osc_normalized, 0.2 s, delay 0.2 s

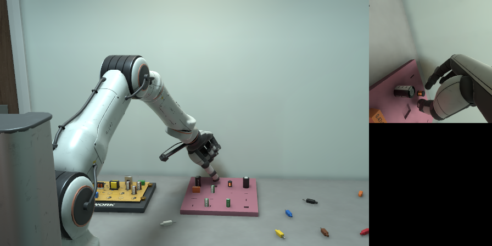R 876 -236 51, 18 -58 -80, 96 26 3, 14, tips 30 40 177, 30 92 178, 8 57 91, -14 53 83, -30 54 77. Base. Camera -658 -344 593, 96 14 -23, 13 -99 -3

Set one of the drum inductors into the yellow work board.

[-0.001, 0.002, -0.005, 0.000, 0.000, 0.000, 0.80, 0.000, 0.000, 0.000, 0.000, 0.000, 0.000, 0.000, 0.000, 0.000, 0.000, 0.000, 0.000, 0.000, 0.000, 0.000, 0.000, 0.000, 0.000]
